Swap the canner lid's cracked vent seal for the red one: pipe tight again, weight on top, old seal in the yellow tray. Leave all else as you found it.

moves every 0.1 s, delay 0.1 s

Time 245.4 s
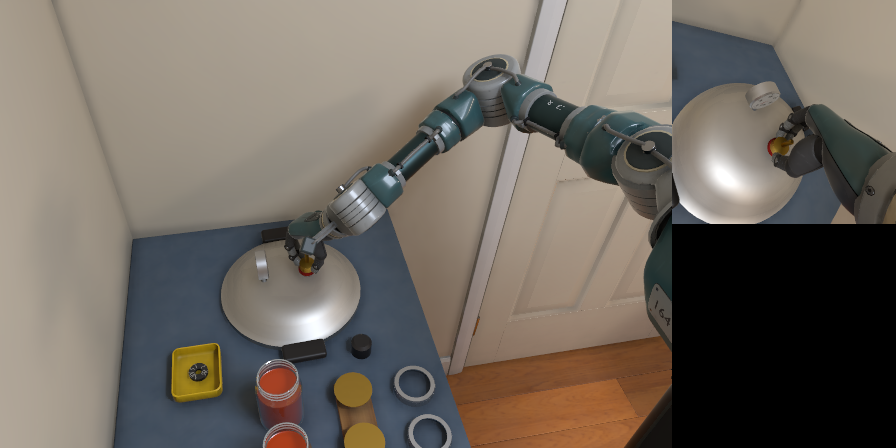C545 R485723444500600499431501573021t516529624i524565625m506565624r490543556l478542551e568645476

R501500501501560499500
R502500501501551499500
R502499501500530499500
R502499501
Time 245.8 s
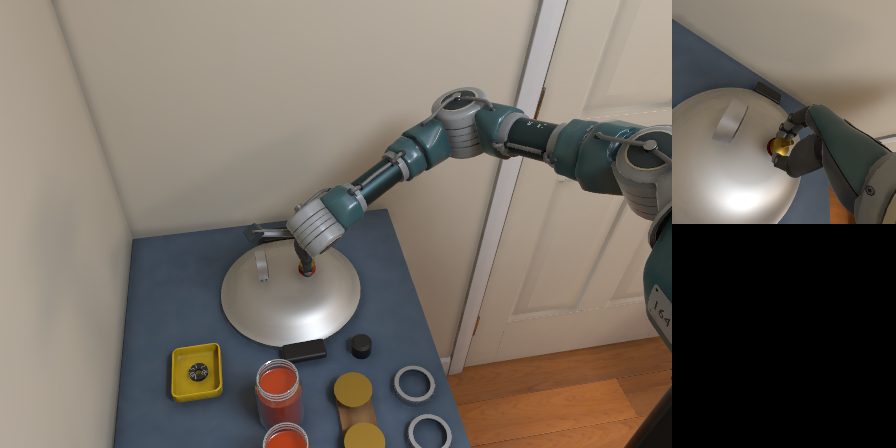C545 R485723444499600499502501600021t515528624i524565625m506565624r490543556l478542551e553655463

hold
hold
R501499499500500500500
hold
hold
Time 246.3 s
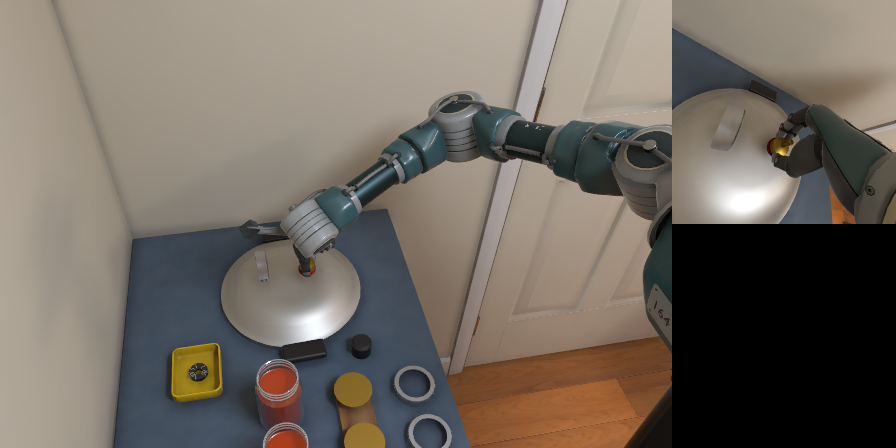C545 R485723444499600499504501600021t516528624i524565625m506565624r490543556l478542551e553655463

hold
R501499499500500500500
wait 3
R502499500500496500500t502515495i498493498m500495498
R502500501500489499500t501506499i499497500m500498500
R501500502501470499500t500499500i500501500m500501500
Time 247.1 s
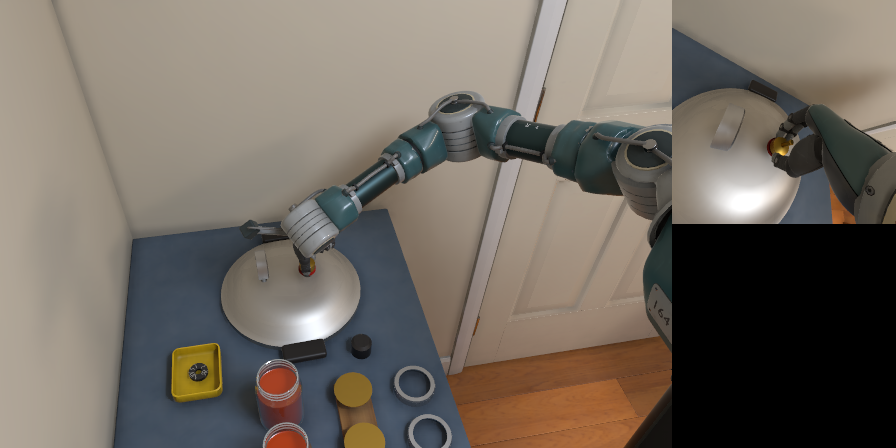C545 R485723444499600499502501600022t516528624i524565625m506565624r490543556l478542551e553655463

R501500501501452500500t499499500
R501500500500441501500t499499500i500502500m500502500
R502500500500439500500t499499500i500503500m500503500
R502498499500439500500t499495500i500505500m500506500r500499501l500500501
